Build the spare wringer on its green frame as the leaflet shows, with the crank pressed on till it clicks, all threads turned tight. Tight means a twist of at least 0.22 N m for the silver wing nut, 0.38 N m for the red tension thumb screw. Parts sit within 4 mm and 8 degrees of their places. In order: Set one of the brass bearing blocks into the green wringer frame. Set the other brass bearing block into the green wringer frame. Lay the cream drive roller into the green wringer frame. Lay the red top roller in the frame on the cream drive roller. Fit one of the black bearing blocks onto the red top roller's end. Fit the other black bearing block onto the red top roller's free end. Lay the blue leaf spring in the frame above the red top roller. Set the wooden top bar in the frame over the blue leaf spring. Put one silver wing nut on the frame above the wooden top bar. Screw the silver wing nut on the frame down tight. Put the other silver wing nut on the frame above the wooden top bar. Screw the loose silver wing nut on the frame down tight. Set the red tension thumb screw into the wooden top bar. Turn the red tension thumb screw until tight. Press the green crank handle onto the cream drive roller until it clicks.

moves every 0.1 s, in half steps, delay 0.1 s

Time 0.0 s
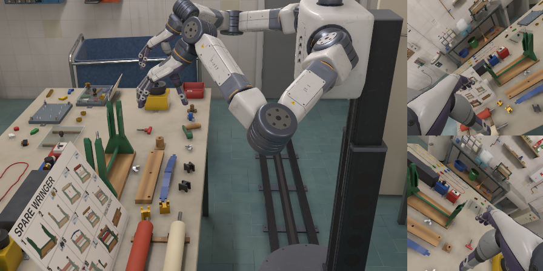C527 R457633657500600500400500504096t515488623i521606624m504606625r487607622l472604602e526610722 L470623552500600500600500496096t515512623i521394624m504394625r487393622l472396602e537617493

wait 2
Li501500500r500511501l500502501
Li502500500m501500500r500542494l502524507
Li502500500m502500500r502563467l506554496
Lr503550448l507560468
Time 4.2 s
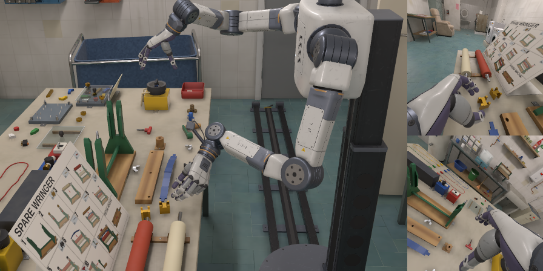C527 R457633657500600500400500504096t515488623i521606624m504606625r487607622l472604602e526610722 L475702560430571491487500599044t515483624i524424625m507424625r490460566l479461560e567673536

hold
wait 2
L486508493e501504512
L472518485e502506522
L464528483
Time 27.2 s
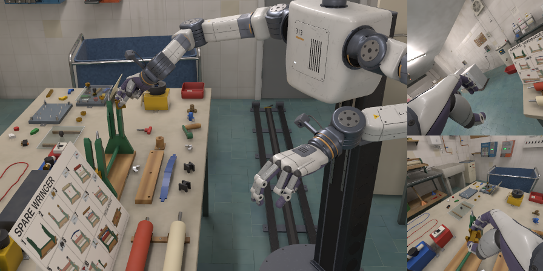C527 R425653630440578482475503597022t515528624i524566625m506566625r490542556l478542551e489609690 L531635449458586472572550547052t515487624i524420625m507419625r490460566l478461559e652596478

R506466580503536511500e503448520
R506472566504528509500e503454515
R504478545503520508500t501517495i499491497m500490495r500501500e503470508
R501488523e503488506
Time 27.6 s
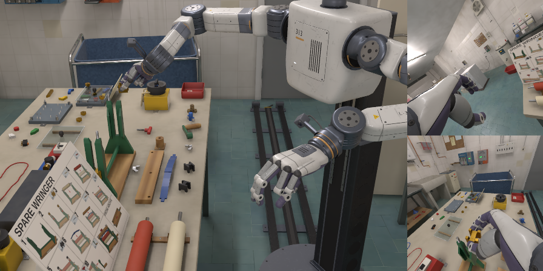C527 R426646647431572499499500600022t515528624i524566625m506566625r490542556l478542551e490599695 L531636449458586472572550547052t515487624i524420625m507419625r490460566l478461559e652597478

R501496507500504500500e500496500
hold
hold
hold
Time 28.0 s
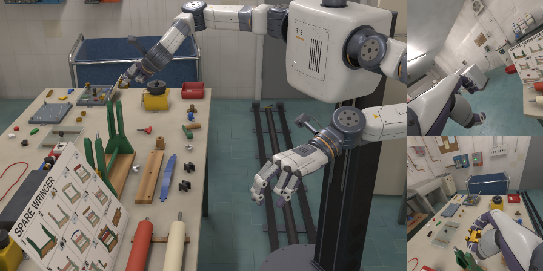C527 R426645650430571503504500600022t515528624i524565625m506565624r490543556l478542551e490597695 L531636449458586472573550547052t515487624i524420625m507419625r490460566l478461559e652596478

hold
hold
R483504489
R465508480499498502500
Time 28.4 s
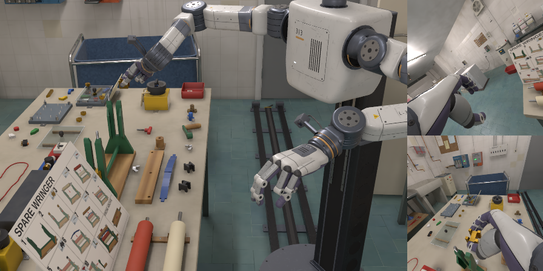C527 R426645650430571503504500600022t515528624i524565625m506565624r490543556l478542551e490597695 L531635449458586472572550547052t515487624i524420625m507419625r490460566l478461559e652596478

R454510472
R454514472497498501500t501518495i499492498m500491497
R469522482
R488532494
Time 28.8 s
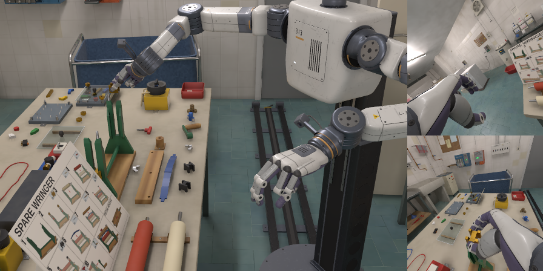C527 R417647645429571502503501600022t515528624i524565625m506565625r490543556l478542551e487598689 L531635449458586472573550547052t515487624i524420625m507419625r490460566l478461559e652596478

R498540499
R500542500
R500542500
R500542500
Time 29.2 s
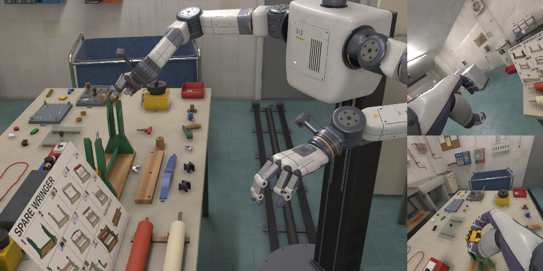C527 R416655644429571501503501600022t515528624i524565625m506565625r490543556l478542551e486601686 L532635449458586472572550547052t515487624i524420625m507419625r490460566l478461559e652596478

R503554499
R503564499
R500572500
R500574500
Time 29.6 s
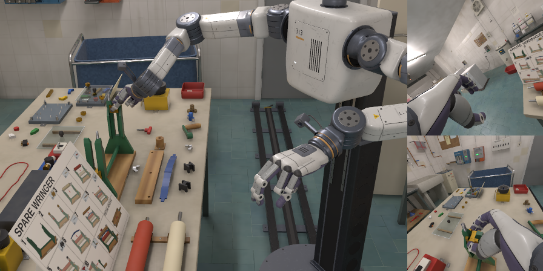C527 R416668644429570501503501600022t515528624i524565625m506566625r490543556l478542551e486606684 L532635449458586472572550547052t515487624i524420625m507419625r490460566l478461559e652596478

R501574498
R503572499
R500562500
R502554501
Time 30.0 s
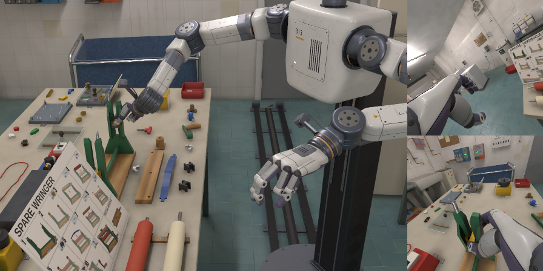C527 R416683644429570501503501600022t515528624i524566625m507566625r490543556l478542551e486613680 L531635449458586472572550547052t515487624i524420625m507419625r490460566l478461559e652596478

R500538500
R500526500
R500512500
hold
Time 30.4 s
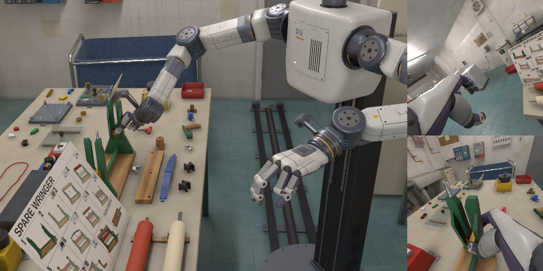C527 R416690644429570501503501600022t515528624i524565625m507566625r490543556l478542551e486617677 L531635449458586472572550547052t515487624i524420625m507419625r490460566l478461559e652596478

hold
Rt502518495
hold
Rt501509498i499496499m499495498
Rt499500500i500499500m500499500
Rt500498500i500502500m500502500
Rt500496500i500504500m500504500
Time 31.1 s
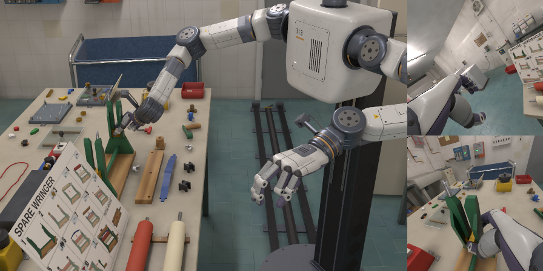C527 R416690644429570501503501600024t515527624i524566625m506566625r490543556l478542551e486617677 L532635449458586472572550547052t515487624i524420625m507419625r490460566l478461559e652596478

Rt500490500i500511500m500511500r500499502l500499501
Rt500487500i500513500m500513500r500500504l501498504
Rt500491500i500509500r500499503l500499503
Rm500504500r500498506l501498505
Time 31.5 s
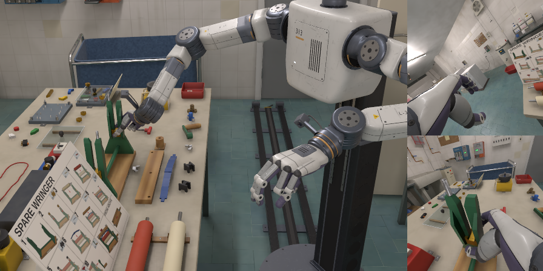C527 R416690644429571501503501600048t515516624i524578625m507578625r490542559l478541553e486617677 L531635449458586472572550547052t515487624i524420625m507419625r490460566l478461559e652596478

Rr500498505l500500503
R500500500r500499505l500500503
Rl500500502
hold
Rr500500501
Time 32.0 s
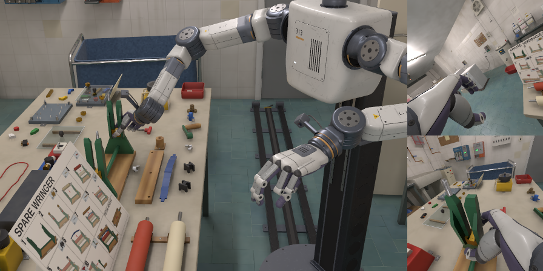C527 R416690644429571501503502600052t515513624i524580625m507580625r490540565l478540557e486617677 L531635449458586472572550547052t515487624i524420625m507419625r490460566l478461559e652596478

Rl500499501
R512494499
R529480497
R550466495
R567456492
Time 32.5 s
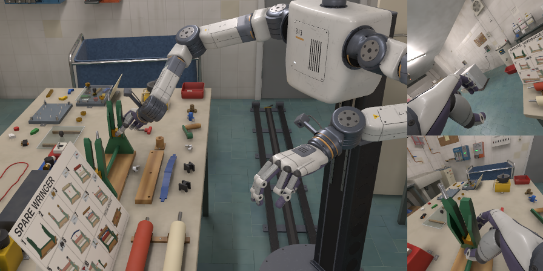C527 R420688643429571501503502600052t515513624i524580625m507580625r490540566l478539559e487617679 L531635449458586472572550547052t515487624i524420625m507419625r490460566l478461559e652596478

R573446490499498497500e504472531
R565438489498494495500e505464534
R548426482497486489500
R531414475496476482500
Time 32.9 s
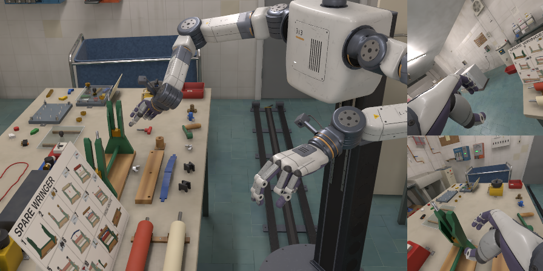C527 R434676641431572498500502600052t515513624i524580625m507580625r490540566l478539559e488611686 L531635449458586472572550547052t515487624i524420625m507419625r490460566l478461559e652596478

R517404473496470478500
R512402472494470477500
R510404472492470476500
R510404472492470476500
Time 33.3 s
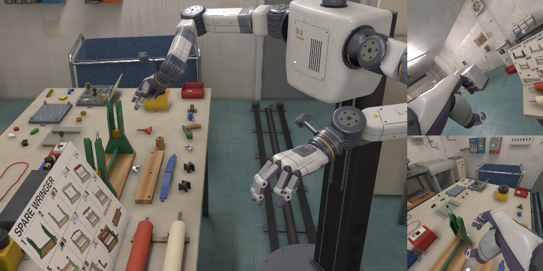C527 R438657635445582483481508598052t515513624i524580625m507580625r490540566l478539559e490601694 L532635449458586472572550547052t515487624i524420625m507419625r490460566l478461559e652596478

R510410472494468477500
R508420475495468479500
R505438478497466485500
R501462485497464489500
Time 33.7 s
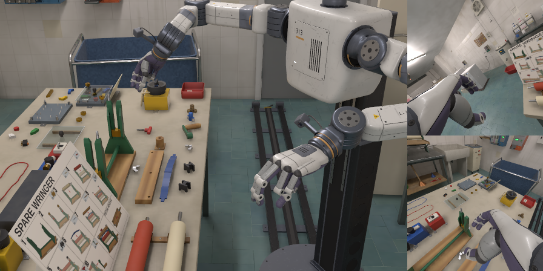C527 R441639629464588469461516591052t515513624i524580625m507580625r490540566l478539559e492593699 L532635449458586472572550547052t515487624i524420625m507419625r490460566l478461559e652596478

R498480490497462494500
R497490494497462496500
R496496495498462499500
R494500499499460502500
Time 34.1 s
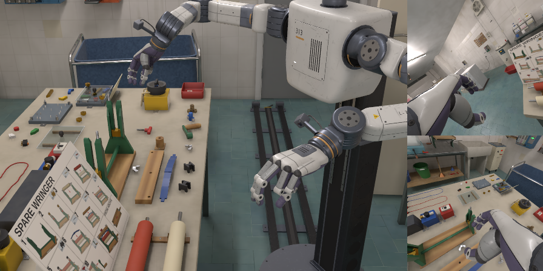C527 R441635626478589459439520576052t515513624i524580625m507580625r490540566l478539559e495591704 L531635449458586472572550547052t515487624i524420625m507419625r490460566l478461559e652596478

R493502501503460504500
R491500504503462506500
R489500508504464509500
R488500510507464513500
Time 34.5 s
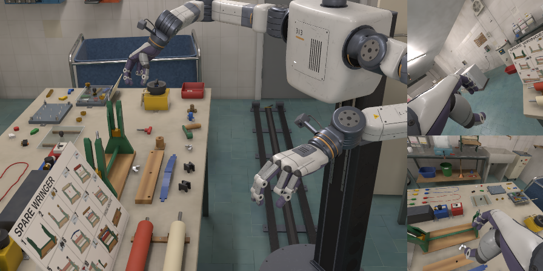C527 R440635626486589456421517559052t515513624i524580625m507580625r490540566l478539559e499592709 L531635449458586472572550547052t515487624i524420625m507419625r490460566l478461559e652596478

R488500514508464515500
R487500516509466518500
R488500519510468519500
R488500519512468520500
